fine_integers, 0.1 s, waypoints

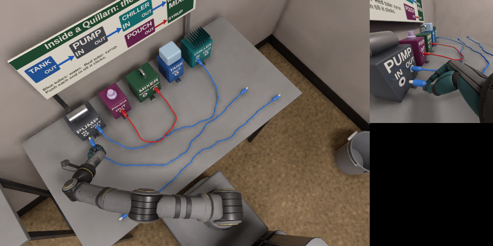R 560 240 53, 75 -11 -65, -15 -99 0, 0, tips 14 31 105, 13 47 106, 5 37 57. Base. Camera 110 151 1139, 27 -23 -94, -62 -79 2
55950,23952,5326,27943,-2061,12818,0,1371,3070,10480,1344,4691,10571,496,3684,5668,0,0,0

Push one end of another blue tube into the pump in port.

56980,23920,5199,28079,-1237,13299,0,1365,3858,10244,1485,3831,10263,495,3677,5646,1,34,1
